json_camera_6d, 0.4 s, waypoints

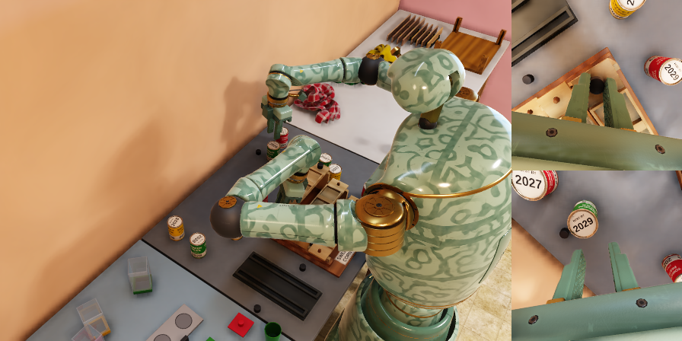R 60 -127 1572, -7 74 67, 53 60 -60, 29. L 68 101 1337, -26 72 64, -16 -69 71, 17. Base. Camera 1142, 2 -72 -70
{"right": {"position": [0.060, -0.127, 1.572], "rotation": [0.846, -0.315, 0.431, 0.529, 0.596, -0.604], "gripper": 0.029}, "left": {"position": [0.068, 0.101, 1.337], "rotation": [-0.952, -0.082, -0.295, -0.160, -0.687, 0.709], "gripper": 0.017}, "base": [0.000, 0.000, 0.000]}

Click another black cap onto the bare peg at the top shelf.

{"right": {"position": [0.060, -0.127, 1.572], "rotation": [0.846, -0.315, 0.431, 0.529, 0.596, -0.604], "gripper": 0.029}, "left": {"position": [0.067, 0.114, 1.350], "rotation": [-0.952, -0.082, -0.295, -0.160, -0.687, 0.708], "gripper": 0.000}, "base": [0.000, 0.000, 0.000]}
